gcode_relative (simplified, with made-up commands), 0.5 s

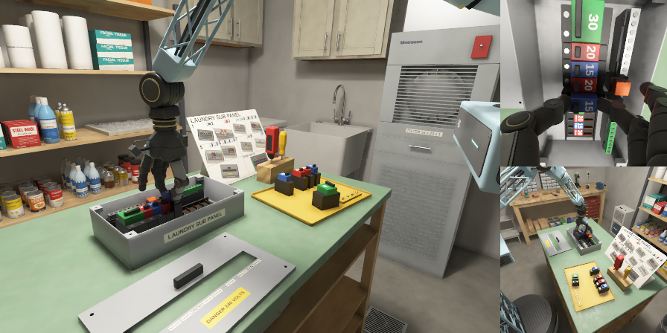R 811 105 111, 2 -1 -100, 98 -21 2, 35, tips 0 -30 175, 30 95 176, 0 28 177, -30 94 176. Camera 252 626 424, 47 -82 -31, -86 -50 1

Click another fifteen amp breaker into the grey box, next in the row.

G91 G1 X-0.1 Y0.8 Z-17.0 A0.0 B0.0 C0.0 S19.8
